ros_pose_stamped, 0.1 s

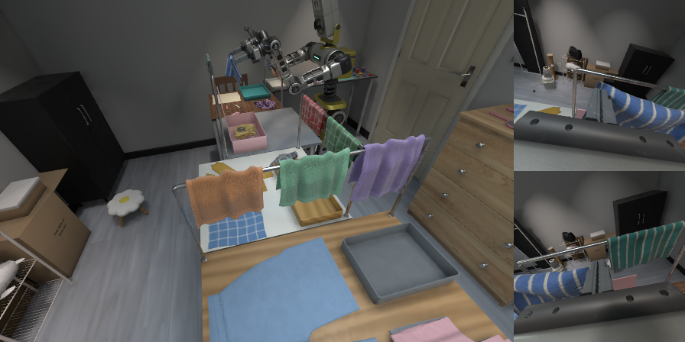R 668 14 1322, 96 -1 -29, -1 -100 0, 2. L 669 230 1324, 96 -1 -28, -1 -100 0, 2. Base. Camera 802 1453 1583, -12 -76 -64, -98 21 -6
right_pose: {position: {x: 0.6682, y: 0.0141, z: 1.3220}, orientation: {x: 0.802, y: -0.004, z: 0.597, w: 0.004}}
right_gripper: {position: 0.0017}
left_pose: {position: {x: 0.6686, y: 0.2302, z: 1.3239}, orientation: {x: 0.800, y: -0.002, z: 0.600, w: 0.003}}
left_gripper: {position: 0.0016}
base: {forward: 0.0000, left: 0.0000, turn_left: 0.000}

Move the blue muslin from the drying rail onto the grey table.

right_pose: {position: {x: 0.6490, y: 0.0045, z: 1.3161}, orientation: {x: 0.825, y: -0.005, z: 0.565, w: 0.003}}
right_gripper: {position: 0.0028}
left_pose: {position: {x: 0.6487, y: 0.2214, z: 1.3182}, orientation: {x: 0.824, y: -0.003, z: 0.567, w: 0.000}}
left_gripper: {position: 0.0027}
base: {forward: 0.0001, left: 0.0000, turn_left: 0.000}
